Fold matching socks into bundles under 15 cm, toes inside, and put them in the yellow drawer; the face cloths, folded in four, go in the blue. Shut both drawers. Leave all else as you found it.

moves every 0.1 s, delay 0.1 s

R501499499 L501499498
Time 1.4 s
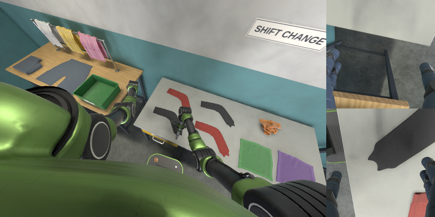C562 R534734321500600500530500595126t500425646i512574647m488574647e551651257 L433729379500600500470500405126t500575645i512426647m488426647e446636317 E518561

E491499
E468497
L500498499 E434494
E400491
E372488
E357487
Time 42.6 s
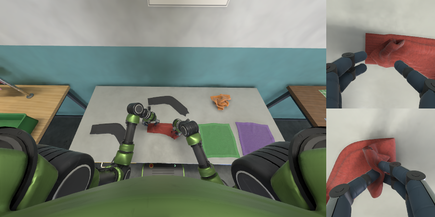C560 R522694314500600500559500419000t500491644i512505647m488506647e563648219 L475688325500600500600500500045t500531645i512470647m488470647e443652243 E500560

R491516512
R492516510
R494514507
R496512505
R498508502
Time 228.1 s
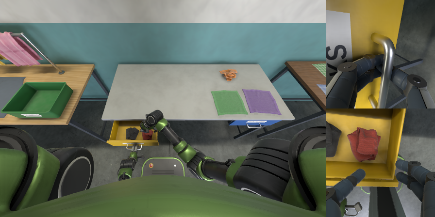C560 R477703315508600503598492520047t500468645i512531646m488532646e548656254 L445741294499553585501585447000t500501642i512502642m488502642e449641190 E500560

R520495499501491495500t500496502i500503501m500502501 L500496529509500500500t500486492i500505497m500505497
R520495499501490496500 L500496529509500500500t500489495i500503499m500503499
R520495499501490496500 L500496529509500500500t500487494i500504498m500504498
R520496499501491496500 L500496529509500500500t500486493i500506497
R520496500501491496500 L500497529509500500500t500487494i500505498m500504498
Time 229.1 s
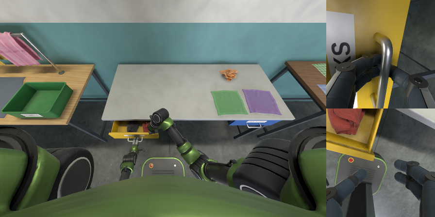C560 R492700314518598510588480543045t500469646i512530647m488530647e551657251 L444740310499536593500593464000t500504643i512499644m488498643e448647200 E500560

R520500499505486495500 L500497530509500500500t500480488i500510494m500510495
R520500499505485495500 L501496529508500500500t500480489i500511494m500510495
R521501499505485495500 L501496529507500500500t500481489m500510495
R521500500505485495500 L501496529506500500500t500481489i500511494m500511494
R521500500505485495500 L500497530505500500500t500481489i500512494
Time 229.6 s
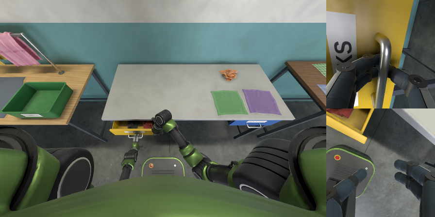C560 R500700314521596520576471559045t500469646i512530647m488530647e555657246 L444740318499527596501596473000t500501641i512501643m488500643e447650206 E500560

R521500499505485495500 L500497530505500500500t500480488i500513494m500512494
R521500499505485495500 L500497530t500479487i500513493m500513493
R521501499505485495500 L500496530504500500500t500482489i500511494m500511494
R522501500505485495500 L500496529504500500500t500487493i500506497m500506497
R521500500505485495500 L500496529504500500500t500493497i500501499m500501500
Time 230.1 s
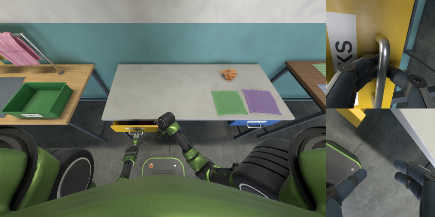C560 R507700314522593529562463569045t500469646i512530647m488530647e558657243 L444740325499523597501597477000t500500641i512501643m488500642e447652211 E500560

R522500500505485495500 L500496529504500500500t500499500i500496502m500496502
R521500500505485495500 L500496530504500500500t500504502i500493503m500493503
R521501499505486495500 L500497529504500500500t500498500i500499501m500498501
R519500500504487495500 L500497527504500501500t500486492i500508496m500508496
R517500500504489496500 L500498524t500475483i500517490m500517490
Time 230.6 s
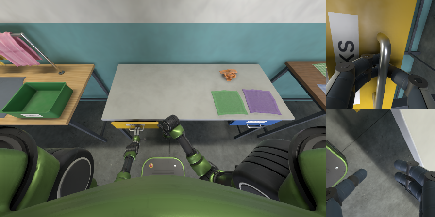C560 R515700314521589540545455577045t500469646i512530647m488530647e562657237 L444739333499519598501598481000t500502642i512498644m488498644e447654218 E500560

R513500500503491497500 L500497521503500500500t500474482i500518489m500518490
R509500500502494498500 L500496518t500476484i500517490
hold
Lt500477485i500517491
hold
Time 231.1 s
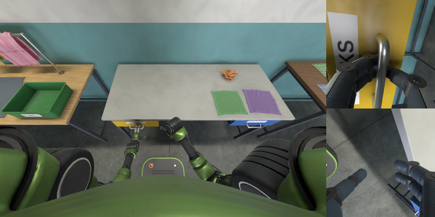C560 R520700314519587546534450580045t500469646i512530647m488530647e564656233 L444740338499517599501599483000t500499640i512501642m488500642e447655222 E500560

hold
Lm500516491
Lt500482488i500512493m500512494
Lt500487493i500507497m500507497
R501501501 Lt500493496i500502499m500502499
Lt500499500i500498501m500498501
Lt500497499i500499500m500500501
R500501501 Lt500485491i500509495m500510495
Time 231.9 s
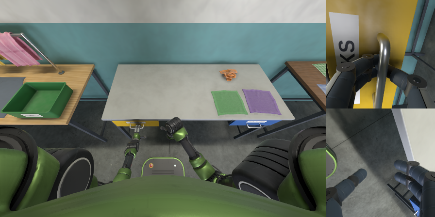C560 R521700314519587546534450580045t500469646i512530647m488530647e564656233 L444739338499516599501599484000t500500641i512500643m488498643e447655222 E500560

Lt500476483i500517490m500517490
Li500518490m500517490
Lt500477484
Lt500478485m500516491
L500496508
L500497510
L500497511
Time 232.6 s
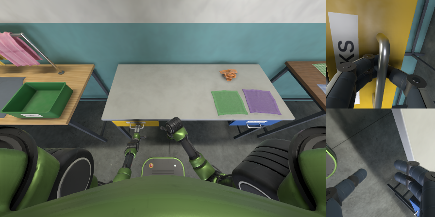C560 R520700314519587546534450580045t500469646i512530647m488530647e564656233 L444739338499516599501599484000t500498640i512502642m488500642e447655222 E500560

L500497513
L500496514t500480487i500514493m500514493
L500496514t500485491i500509495m500509495
L500497513t500491495i500504498m500505498
Lt500496498i500500501m500500501
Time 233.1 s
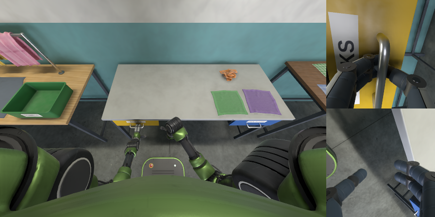C560 R520700314519587546534450580045t500469646i512530647m488530647e564656233 L444739340499516599501599484000t500499640i512501643m488500643e447655224 E500560

L500497510t500502501i500496502m500496502
Lt500492496i500504498m500504498
Lt500481488i500513493m500513493
Lt500477484i500517490m500517491
hold
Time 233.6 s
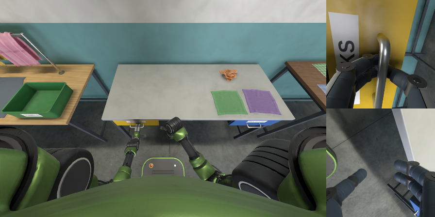C560 R520700314519587546534450580045t500469646i512530647m488530647e564656233 L444740340499516599501599484000t500499640i512501643m488499642e446655224 E500560

L500496507t500483488i500512493m500512493
L500496501t500502499i500495500m500495500
L500496495t500525505i500475504m500478504
L500497490t500530506i500469505m500471505
L500500487t500534506m500472505
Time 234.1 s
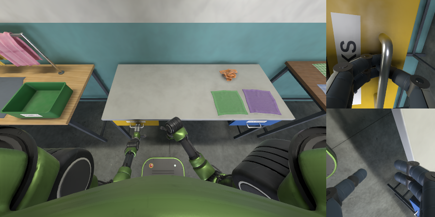C560 R520700314519587546534450580045t500469646i512530647m488530647e564656233 L444739340499516599501599484000t500507641i512494642m488494642e447655223 E500560

L500499491t500519502i500477503m500477503
Lt500507500i500485501m500484501
Li500492500m500495500
Lt500499500i500500499m500501500
Li500503500
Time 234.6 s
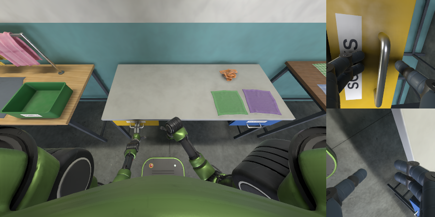C560 R520700314519587546534450580045t500469646i512530647m488530647e564656233 L444739337499516599501599484049t500532645i512466647m488466647e447655220 E500560

Li500504500m500503500
hold
L500500495
L500499490498500500500
L501498482496500500500
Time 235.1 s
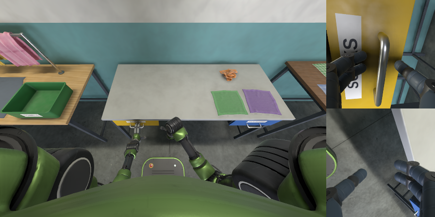C560 R520700314519587546534450580045t500469646i512530647m488530647e564656233 L444739336499516599501599484046t500532645i512469647m488469647e447654220 E500560

L501496476494500500500
L501495473492500500500
L500494473490500500500
L499493475488500500500
L498492478485500500500
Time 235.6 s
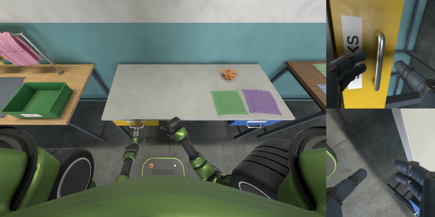C560 R520700314519587546534450580045t500469646i512530647m488530647e564656233 L444738327499525597501597475045t500532645i512469647m488469647e447652212 E500560

L498492480483500500500
L499491481481500500500
L499491482481500500500
L498490482480500500500
L498489484480500500500
